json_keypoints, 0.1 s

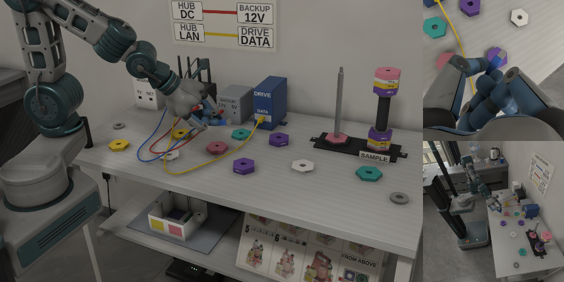R 437 -263 942, 45 -45 -77, -89 -30 -34, 0, tips 0 -21 161, -23 0 91, 0 -16 119, 8 0 142. Base. Camera -444 -808 1442, 75 48 -47, 50 -86 -7
{"arm": {"points": [383.3, -208.4, 1034.7, 445.7, -259.8, 945.5, 427.9, -265.7, 938.6], "thumb": [0.0, -20.7, 160.7], "index": [-22.7, 0.0, 91.2], "middle": [0.0, -16.4, 118.6], "ring": [8.0, 0.0, 142.3]}, "base": [0.0, 0.0, 0.000]}

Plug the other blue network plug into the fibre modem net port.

{"arm": {"points": [398.6, -152.7, 1043.2, 461.1, -206.7, 955.5, 443.8, -215.6, 951.0], "thumb": [0.0, 10.4, 142.3], "index": [-23.4, 0.0, 98.1], "middle": [0.0, -24.2, 103.2], "ring": [-1.8, 0.0, 150.4]}}
